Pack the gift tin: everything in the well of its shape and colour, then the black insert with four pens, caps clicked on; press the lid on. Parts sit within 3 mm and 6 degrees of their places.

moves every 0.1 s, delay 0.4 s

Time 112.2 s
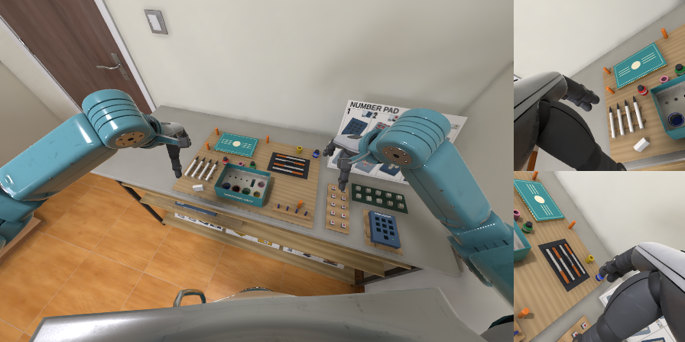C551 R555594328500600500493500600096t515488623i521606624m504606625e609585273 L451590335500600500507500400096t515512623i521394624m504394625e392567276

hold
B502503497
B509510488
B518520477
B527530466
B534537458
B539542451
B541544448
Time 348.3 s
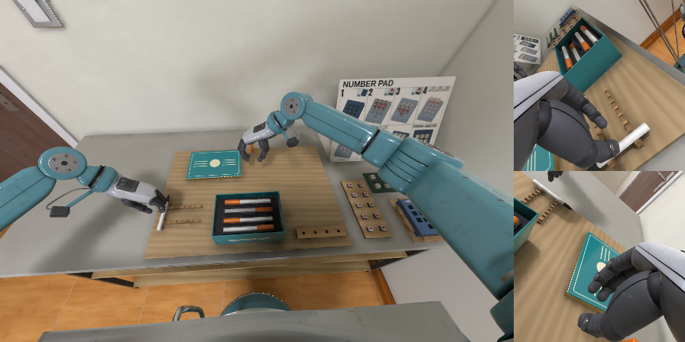C551 R499610355496600498403497522026t515526624i524567625m506567625e577564305 L428619309500600500400500493009t515471624i515436625m506456574e377570245

R498500518500518499500
R498500518500519499500
R499500518500519499500
R498500518500519499500
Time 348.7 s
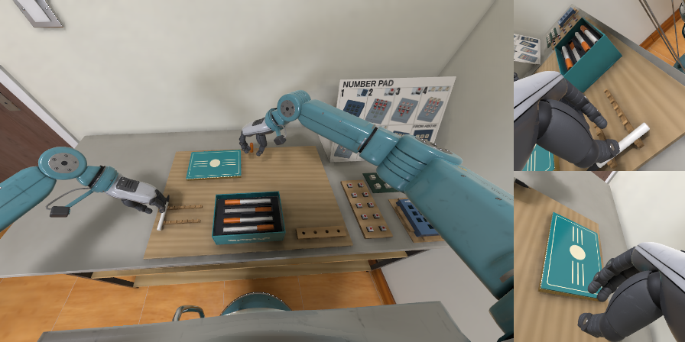C551 R498610363496600499413497549026t515526624i524567625m506567625e574562306 L428619309500600500400500493009t515471624i515436625m506456574e377570245

R498500519500519499500
R498500519501519499500
R499500518501519499500
R499500518500519499500
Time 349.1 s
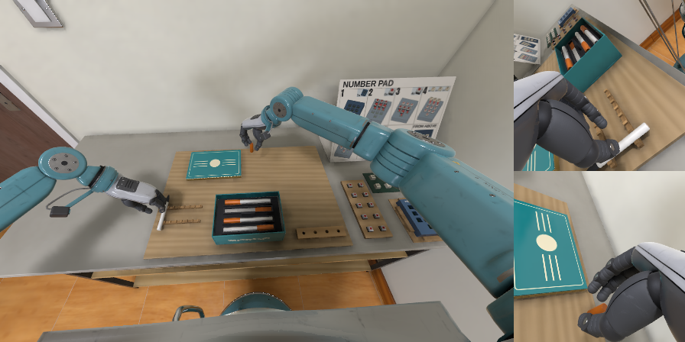C551 R498610371498600499429499571026t515526624i524567625m506567625e569560307 L428619309500600500400500493009t515471624i515436625m506456574e377570245

R498501518500518499500
R498503516500517499500
R499506512500514499500
R499508508501510499500
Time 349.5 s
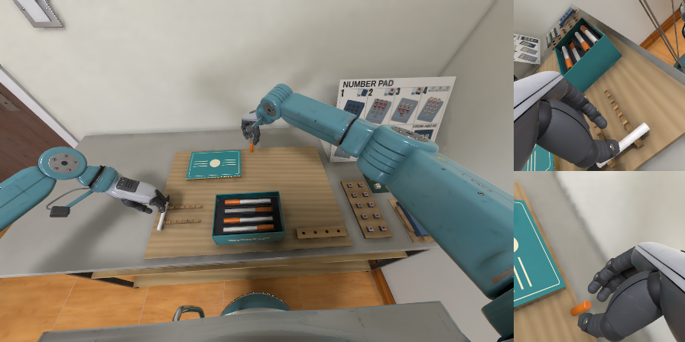C551 R497610379499600500452499588026t515526624i524567625m506567625e560558308 L428619309500600500400500493009t515471624i515436625m506456574e377570245

R499506504501506500500
hold
R500501500500500500500
hold
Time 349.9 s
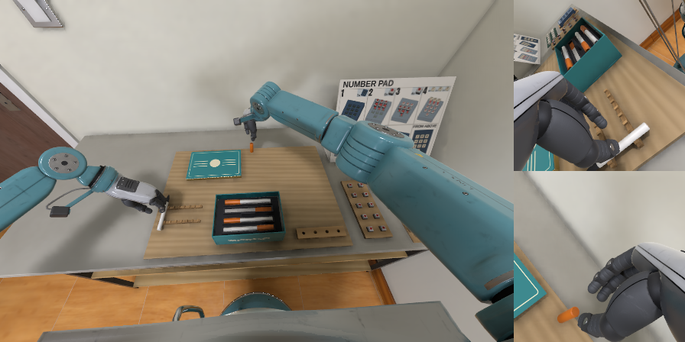C551 R497612385500600499473500596026t515526624i524567625m506567625e550557307 L428619309500600500400500493009t515471624i515436625m506456574e377570245

hold
R500508499 L500509499
R500516499e496503499 L500517499
R500520499e494503498 L500520499
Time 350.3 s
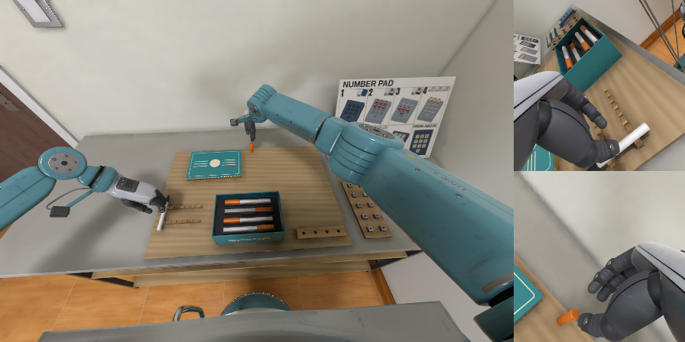C551 R496613386500600500476500597026t515526624i524567625m506567625e549557307 L428619309500600500400500493009t515471624i515436625m506456574e377570245

R500518500e493504498 L500519500
R500518500 L500518500
R500516500 L500515500
R500509500 L500509500
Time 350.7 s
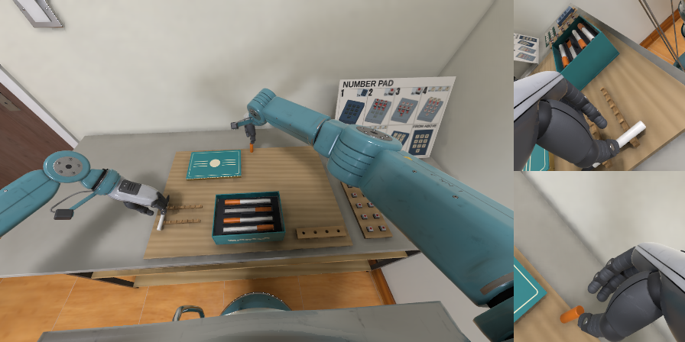C551 R496618385500600500476500597026t515526624i524567625m506567625e548558306 L428623309500600500400500493009t515471624i515436625m506456574e378572245

hold
R500500500
Rt500502500i500498500m500498500 Lt500498500i500503500
Rt500504500i500496500m500496500 Lt500496500i501505500
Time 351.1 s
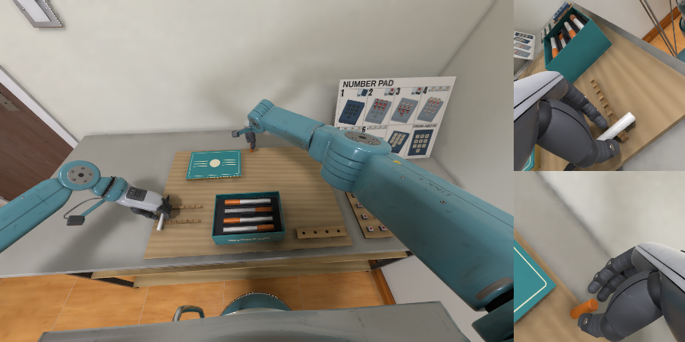C551 R496625385500600500476500597026t515526624i524567625m506567625e545560305 L428630309500600500400500493009t515471624i515436625m506456574e380574245

Ri500496500m500496500 Lt500496500
Rt500504500i500495500m500496500 Lt500496500i501505500
Rt500503500i500495500m500496500 Lt500496500i501505500
Rt500503500i500495500m500496500 Lt500496500i500505500
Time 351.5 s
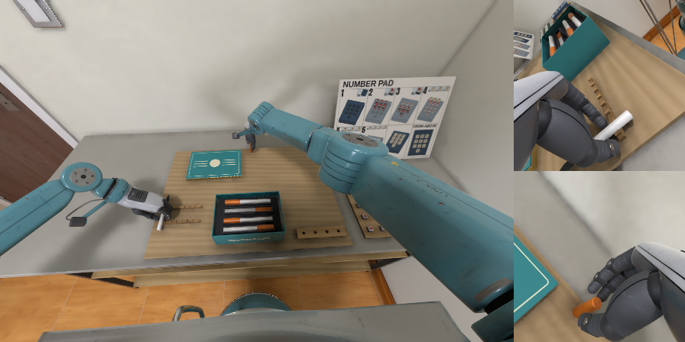C551 R496625385500600500476500597023t515528624i524566625m506566625e545560305 L428630309500600500400500493007t515469624i515438625m506456574e380574245

Rt500503500i500495500m500495500 Lt499500500i500501500
Rt500503500i500495500m500495500 Lt500496499i500505498m500500499
Rt500503500i500495500m500495500 Lt501492497i502510496m500500497
Rt500499500m500495500 Lt501489496i502513495
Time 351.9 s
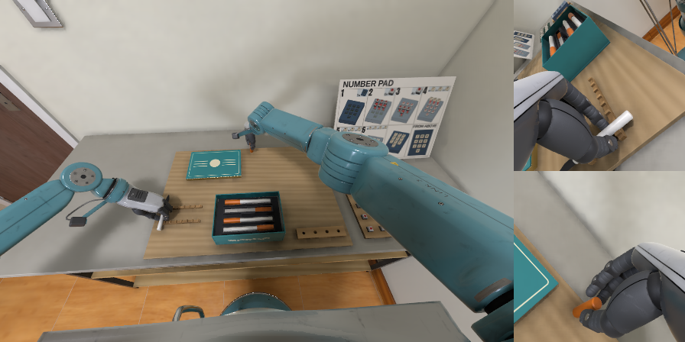C551 R496625385500600500476500597013t516532624i524560625m506561625e545560305 L428630309500600500400500493001t515465624i516442626m506456574e380574245

Rt500504499i499499499m500499499 Li502512496m500500497
Rt500509497i499497498m500498498 Lt501489497i502512496m500500497
Rt501514496i499496498m500498498 Lm500500497
Rt501512496m500496498 Lm500500497
